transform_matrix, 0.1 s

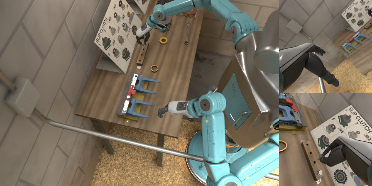R 431 -576 964, 0 0 -100, 100 9 0, 1, tips 15 36 124, 16 60 125, 7 44 68. L 407 60 1263, 0 0 -100, -90 43 0, 96, tips 15 12 123, 21 -106 124, 4 -107 125. Base. Camera 584 468 2256, -5 -48 -88, -98 18 -5
right matrix: -0.087 0.996 0.000 0.431 0.996 0.087 -0.003 -0.576 -0.003 0.000 -1.000 0.964; gripper: 0.001; thumb: 0.015 0.036 0.124; index: 0.016 0.060 0.125; middle: 0.007 0.044 0.068
left matrix: -0.432 -0.902 0.002 0.407 -0.902 0.432 0.001 0.060 -0.002 -0.002 -1.000 1.263; gripper: 0.096; thumb: 0.015 0.012 0.123; index: 0.021 -0.106 0.124; middle: 0.004 -0.107 0.125
base: 0.000 0.000 0.000

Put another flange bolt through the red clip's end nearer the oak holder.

right matrix: -0.121 0.993 0.006 0.447 0.993 0.121 0.004 -0.540 0.004 0.006 -1.000 0.987; gripper: 0.000; thumb: 0.017 0.053 0.117; index: 0.019 0.042 0.118; middle: 0.007 0.044 0.066
left matrix: -0.432 -0.902 0.002 0.408 -0.902 0.432 0.000 0.060 -0.001 -0.002 -1.000 1.263
